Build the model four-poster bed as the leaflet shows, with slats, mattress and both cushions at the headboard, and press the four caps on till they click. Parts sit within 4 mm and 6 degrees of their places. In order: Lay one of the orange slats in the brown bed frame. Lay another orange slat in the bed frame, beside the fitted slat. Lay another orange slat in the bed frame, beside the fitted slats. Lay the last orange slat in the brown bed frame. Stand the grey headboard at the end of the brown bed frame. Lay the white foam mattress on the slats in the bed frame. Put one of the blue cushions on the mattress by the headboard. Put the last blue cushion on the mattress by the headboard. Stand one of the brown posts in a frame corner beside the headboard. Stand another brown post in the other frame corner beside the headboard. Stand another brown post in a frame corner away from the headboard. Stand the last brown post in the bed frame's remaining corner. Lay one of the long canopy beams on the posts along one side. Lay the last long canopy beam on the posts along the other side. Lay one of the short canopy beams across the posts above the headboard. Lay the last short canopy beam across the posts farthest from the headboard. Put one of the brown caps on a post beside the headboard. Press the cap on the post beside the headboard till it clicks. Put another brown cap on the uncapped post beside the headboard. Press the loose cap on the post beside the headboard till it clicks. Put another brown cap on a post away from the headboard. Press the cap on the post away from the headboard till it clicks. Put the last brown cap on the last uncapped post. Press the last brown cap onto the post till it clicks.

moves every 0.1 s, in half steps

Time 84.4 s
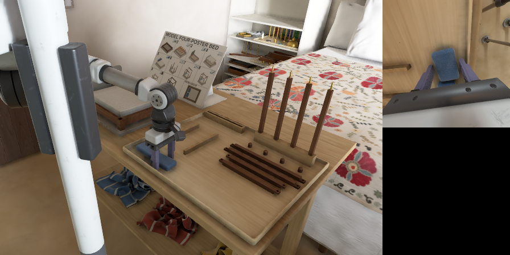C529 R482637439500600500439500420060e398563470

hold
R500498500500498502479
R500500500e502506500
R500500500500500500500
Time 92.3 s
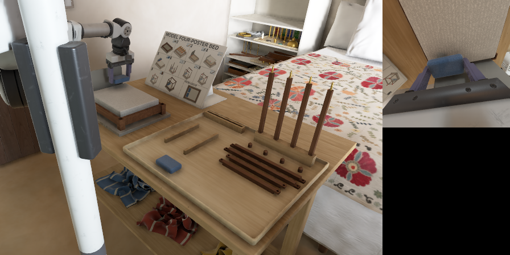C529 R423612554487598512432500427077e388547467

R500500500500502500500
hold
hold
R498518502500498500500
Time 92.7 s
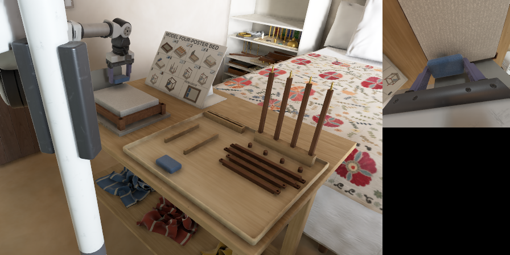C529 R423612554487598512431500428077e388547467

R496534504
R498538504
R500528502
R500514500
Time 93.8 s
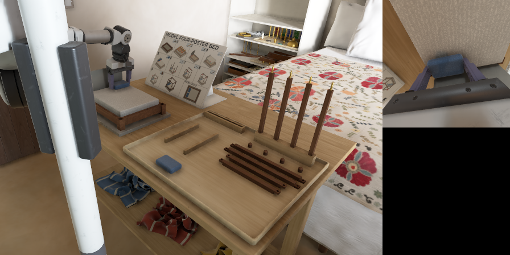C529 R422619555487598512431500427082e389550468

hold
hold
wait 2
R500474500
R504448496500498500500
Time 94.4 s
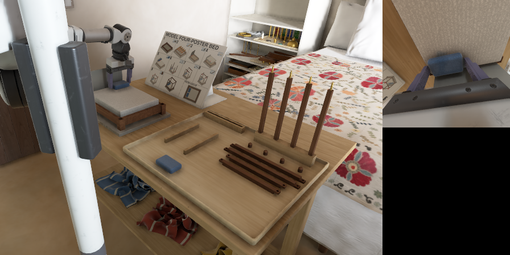C529 R422618555487598512431500427085e389549468

R515438473500490500500
R527454444500480500505
R543480415500468500500e463490484
R554502395500460500500e465500484
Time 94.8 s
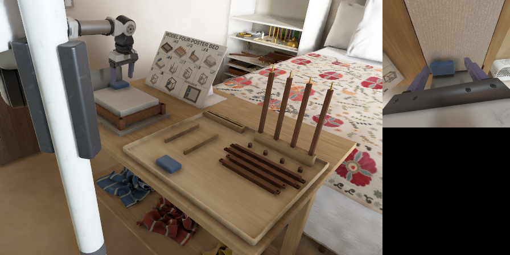C529 R428608545485598511442500419085e383544465

R562514384498456500500
R560516383498456500500
R562514382498456500500
R562516382498456500500
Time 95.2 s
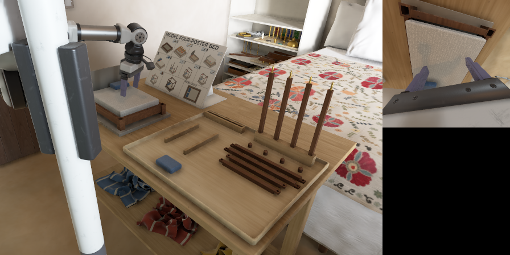C529 R442611518482598505473500404090e379544463

R564516382498456498500
R564516382500456498500
R562516382500454500500
R561518380498454500500e521522511
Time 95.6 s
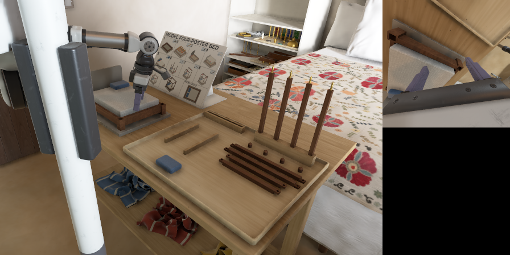C529 R454614494481598500505501400090e380546464

R564518382498456498500e525528513
R564520384498458498500e531532514
R564520384498456500500
R564520382498456500500
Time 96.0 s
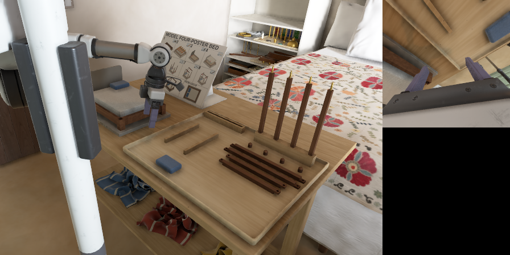C529 R468618470482598494535501406090e386552467

R564522382500456500500
R562520386500456498500
R560520389498458498500
R556518397498460498500
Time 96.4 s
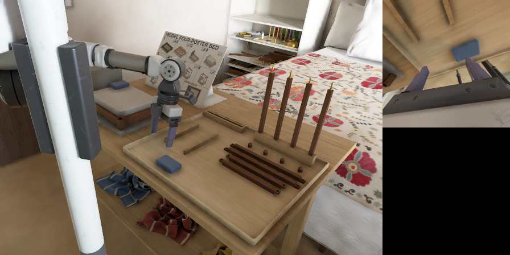C529 R480622447485598489561501421090e398557470

R546514419500470500500e557532509
R529508446500480500500e540526504
R516504469500488500500e520514503
R509502483e512506501
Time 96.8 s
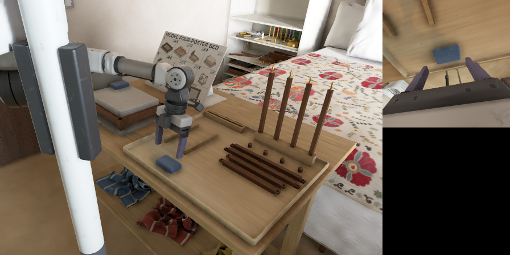C529 R486623437487598488571501430090e407562472

R504502494500498500500e504498502
Re498500500
hold
hold
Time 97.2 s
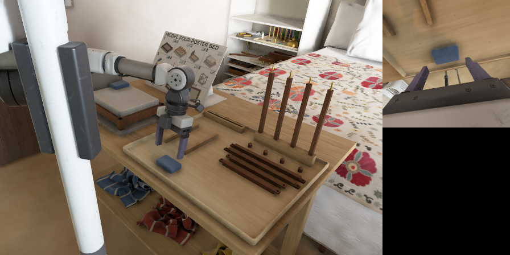C529 R486624436487598488572501430090e408562472

R500522500498498500500
R500546500
R500556500
R500552500
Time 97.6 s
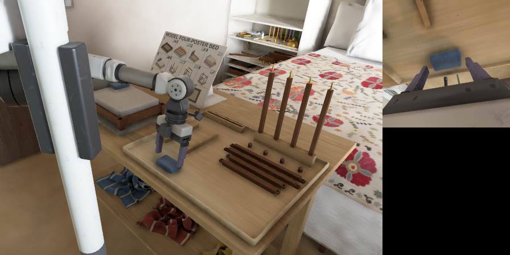C529 R486632436487598487572501431090e408566471

R500540500
R500528500
R500514500
hold
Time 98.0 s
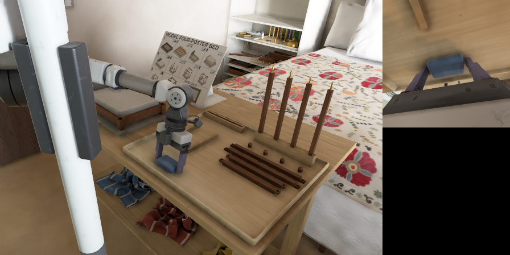C529 R486638436487598487572501431090e408569471

hold
R500500500502500498477
hold
R500500500500500500500
hold
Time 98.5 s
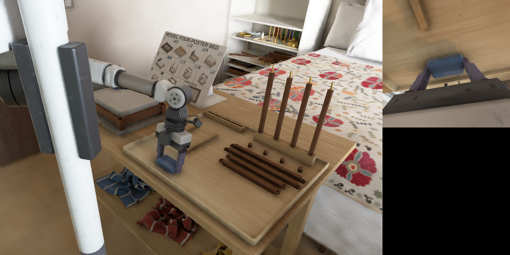C529 R486638436487598488572500431077e408569471

hold
hold
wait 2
R496474504500502500500
R489450515500506500500
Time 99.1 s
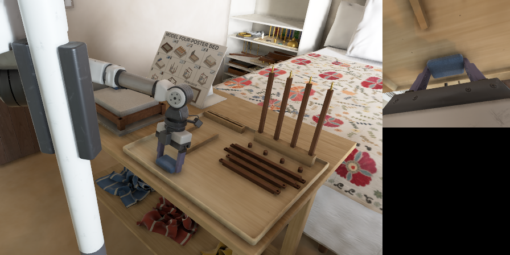C529 R486637436487598487572500431077e407568471

R466442542500518500500
R444448569500532500500e434454494
R427456592500540500500e419454484
R420462603500544502500e417454479
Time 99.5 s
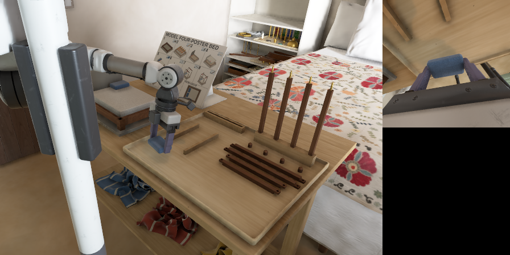C529 R478626446486598490560500420077e395558469

R418464605500546502500e422454474
R418464605500548502500e424460470
R418466605500548502500
R418468605500546502500
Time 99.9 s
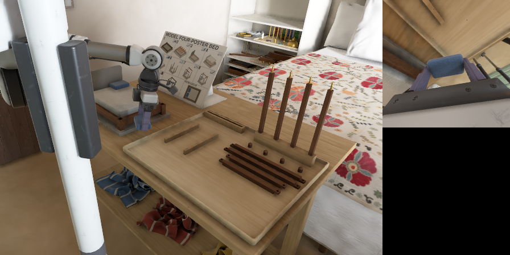C529 R459617471483598495527500404077e379550463

R418474605500546502500
R418478607500548500500
R416484609500548500500
R416490609502548500500
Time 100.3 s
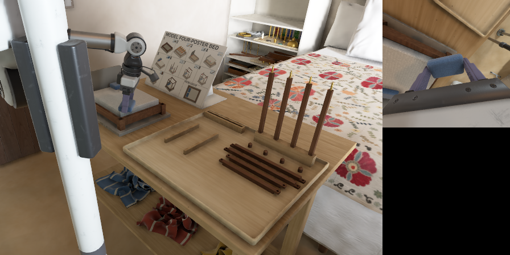C529 R444613490482598499498499400077e369544457

R416492609502550500500e471496478
R418492609500550500500
R418492609500548502500
R418492609502548502500
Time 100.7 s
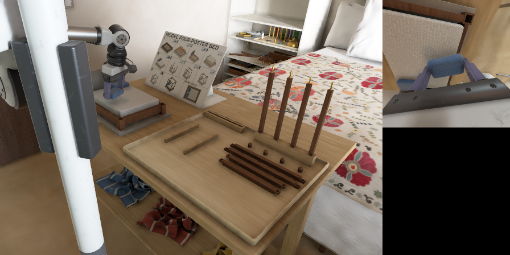C529 R426611513484599505464499407077e365543454

R418494607502548500500
R423494600502546500500
R444500575500534500500
R468508546500522500500
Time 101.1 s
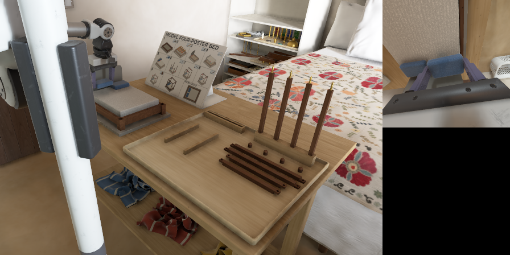C529 R410610534486599511436500423077e366543454

R487512521
R496512508502504500500
hold
hold
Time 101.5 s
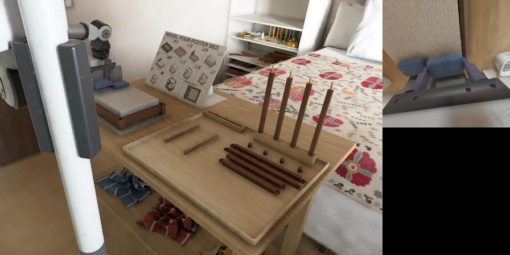C529 R407612538487598512431500427077e366544455

hold
R498518502
R498534504
R498538504
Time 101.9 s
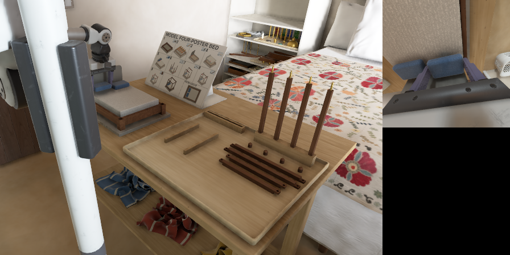C529 R406617538487598512431500427077e366546455

R500528502
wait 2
R500500500
hold
R500500500500500500510
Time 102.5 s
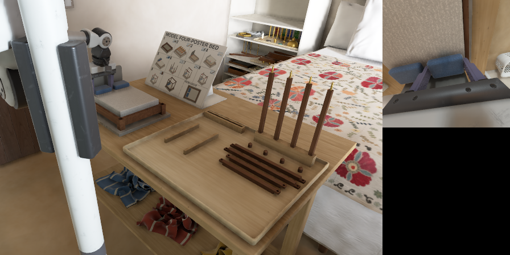C529 R406619538487598512431500427077e367548455

R500500500500500500505
hold
hold
hold
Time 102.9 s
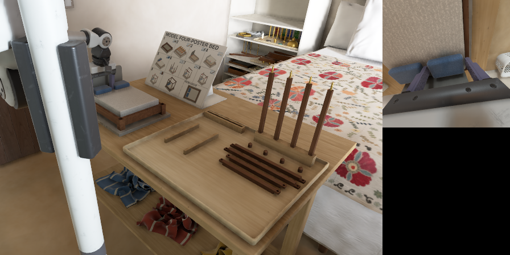C529 R406619538487598512431500427087e367548455

hold
hold
hold
R500474500
R506446498
